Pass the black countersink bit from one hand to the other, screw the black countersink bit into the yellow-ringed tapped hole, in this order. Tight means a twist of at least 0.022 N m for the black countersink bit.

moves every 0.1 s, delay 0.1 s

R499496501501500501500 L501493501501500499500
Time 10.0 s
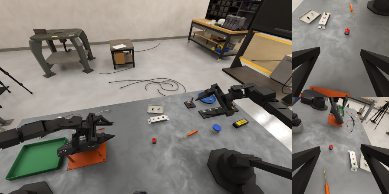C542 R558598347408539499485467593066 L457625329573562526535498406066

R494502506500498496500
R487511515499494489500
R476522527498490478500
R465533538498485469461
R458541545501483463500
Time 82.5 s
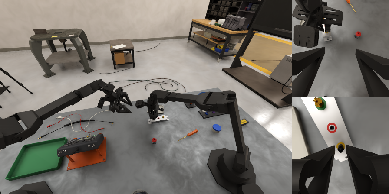C542 R510663377497600496502496400018 L476621360562578499497501400050

R496484500506431505500
R496483501506431505500
R497483502506432505500
R498483502506432505500
R499483502506432505500
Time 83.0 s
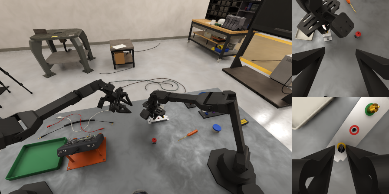C542 R510663376497600496587501451018 L476621360562578499497501400050

R500483503505432505500
R500484504505432505500
R500484504505436505500
R500484504504456505500
R499483503503477504500
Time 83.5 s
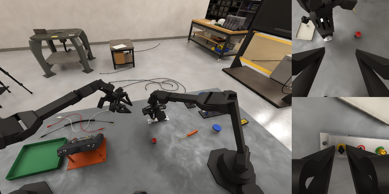C542 R510663376497600496588505547018 L476621360562578499497501400050

R498483503503493504500
hold
hold
R497483503503500503482
hold
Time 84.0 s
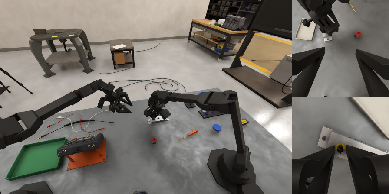C542 R511663376497600496582505557018 L476621360562578499497501400050

hold
hold
R497483503502504503500
R496484502502523503500
R495484501501545502500
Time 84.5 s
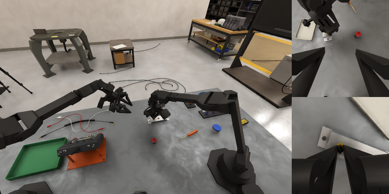C542 R511663376497600496583505555009 L476621360562578499497501400050

R494488501500561500500
R494492501499566499500
R494493502499567499500
R494493502498568499500
R494493503498568499500
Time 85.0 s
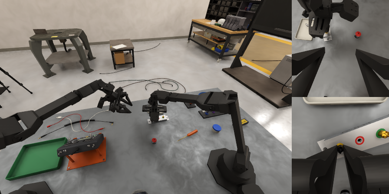C542 R510663376497600496594502467009 L476621360562578499497501400050

R494493504499568499500
R495493505499569499500
R496493506499569499500
R496493506499569499500
R497493506499569500500
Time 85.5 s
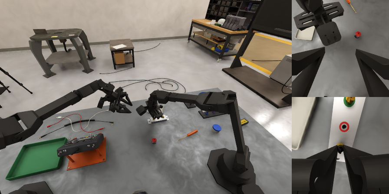C542 R510663377497600496520496402009 L476621360562578499497501400050

R497493506499569500500
R497493506499569500500
R498491505499569500500
R499490504499569500500
R499487504499569501500
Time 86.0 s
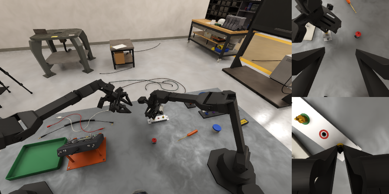C542 R510663377497600496426495433009 L476621360562578499497501400050

R499484504499569501500
R498483504500569501500
R498483504500569501500
R498483503500568501500
R498483503500568501500
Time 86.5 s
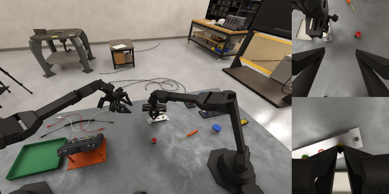C542 R510663377497600496405498531009 L476621360562578499497501400050

R498483502500568501500
R497483501500568501500
R497483501500568501500
R496483500500568501500
R496484500500568501500
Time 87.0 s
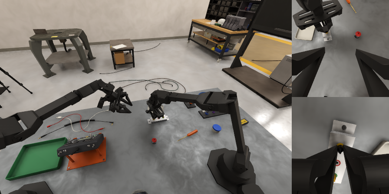C542 R511663377497600496488504599009 L476621360562578499497501400050

R496484500500564502500
R496484501501545502500
hold
R496483501502507503500
hold
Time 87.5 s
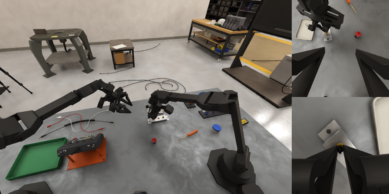C542 R511663377497600496546505589009 L476621360562578499497501400050

R496483501502501503510
R496483501502500503509
hold
hold
R495484502503496504500
